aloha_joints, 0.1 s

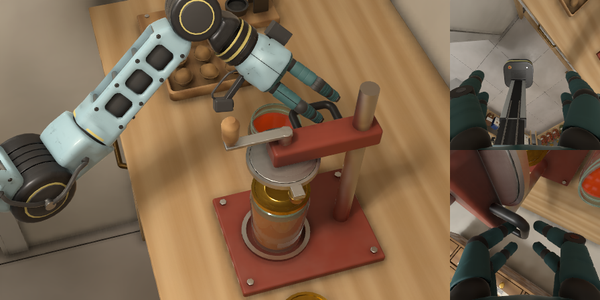R joints 36 14 21 88 144 85 86, 541 -592 231, 25 -75 -62, 61 62 -50, 23, tips 19 -19 131, 19 20 131, -19 20 131, -19 -20 131. L joints 108 -7 -84 60 -76 102 -21, 461 -92 345, 0 0 -100, 0 -100 0, 112, tips 19 66 131, 19 -66 131, -19 -66 131, -19 66 131. Torso joints 824. Camera -98 -801 954, 54 30 -78, 49 -87 0
[1.883, -0.118, -1.465, 1.044, -1.334, 1.780, -0.366, 1.00, 0.019, 0.066, 0.131, 0.019, -0.066, 0.131, -0.019, -0.066, 0.131, -0.019, 0.066, 0.131, 0.623, 0.241, 0.364, 1.537, 2.509, 1.483, 1.504, 0.20, 0.019, -0.019, 0.131, 0.019, 0.020, 0.131, -0.019, 0.020, 0.131, -0.019, -0.020, 0.131, 0.824]

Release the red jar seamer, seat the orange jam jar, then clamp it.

[1.883, -0.118, -1.465, 1.044, -1.334, 1.780, -0.365, 1.00, 0.019, 0.066, 0.131, 0.019, -0.066, 0.131, -0.019, -0.066, 0.131, -0.019, 0.066, 0.131, 0.617, 0.239, 0.366, 1.539, 2.508, 1.479, 1.506, 0.13, 0.019, -0.014, 0.131, 0.019, 0.015, 0.131, -0.019, 0.015, 0.131, -0.019, -0.015, 0.131, 0.824]
